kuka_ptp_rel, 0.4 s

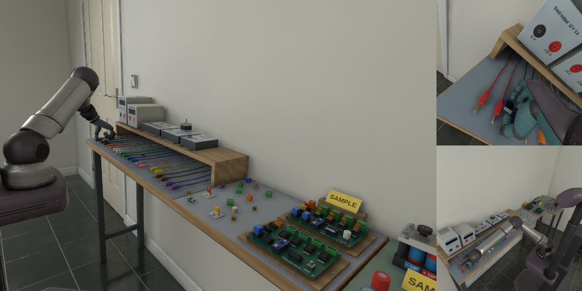R joints -38 53 40 70 -73 66 94, 459 507 1, -2 0 -100, 100 0 -2, 20, tips 17 22 107, 17 71 107, 6 43 74, -10 40 66, -21 39 60. Torso joints 537. Base. Camera -25 -961 375, 65 72 -24, 75 -66 6

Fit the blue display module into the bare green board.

PTP_REL {A1 -0.22, A2 0.49, A3 -0.37, A4 0.04, A5 -0.29, A6 -0.42, A7 0.47}
GRIP(20.5)
